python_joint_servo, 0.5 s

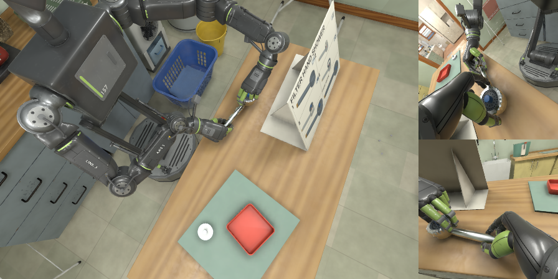R joints 39 18 -59 107 8 -67 101, 504 64 16, 20 66 -72, 96 -29 0, 9, tips 15 30 124, 15 64 125, 6 45 63, -10 43 56, -22 42 51. L joints 79 34 -80 56 118 -87 -90, 545 202 45, 0 -1 -100, 33 94 -1, 80, tips 15 1 125, 24 -94 126, 6 -94 125, -10 -40 66, -21 -39 60. Torso joints 402. Base. Camera 630 -249 783, -21 27 -94, 92 38 -9
right.servo_j([0.673, 0.315, -1.038, 1.872, 0.140, -1.168, 1.760])
right.gripper.move(0.009)
right.move_thumb(0.015, 0.030, 0.124)
right.move_index(0.015, 0.064, 0.125)
right.move_middle(0.006, 0.045, 0.063)
right.move_ring(-0.010, 0.043, 0.056)
right.move_little(-0.022, 0.042, 0.051)
left.servo_j([1.385, 0.601, -1.395, 0.974, 2.059, -1.524, -1.574])
left.gripper.move(0.080)
left.move_thumb(0.015, 0.001, 0.125)
left.move_index(0.024, -0.094, 0.126)
left.move_middle(0.006, -0.094, 0.125)
left.move_ring(-0.010, -0.040, 0.066)
left.move_little(-0.021, -0.039, 0.060)
torso.move(0.402)
base.move(0.000, 0.000, 0.000)

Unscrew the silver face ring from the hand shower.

right.servo_j([0.673, 0.315, -1.038, 1.874, 0.140, -1.170, 1.760])
right.gripper.move(0.000)
right.move_thumb(0.017, 0.040, 0.122)
right.move_index(0.017, 0.055, 0.123)
left.servo_j([1.411, 0.467, -1.404, 0.774, 2.020, -1.735, -1.863])
left.move_index(0.024, -0.095, 0.126)
left.move_middle(0.007, -0.094, 0.125)
left.move_little(-0.021, -0.039, 0.059)
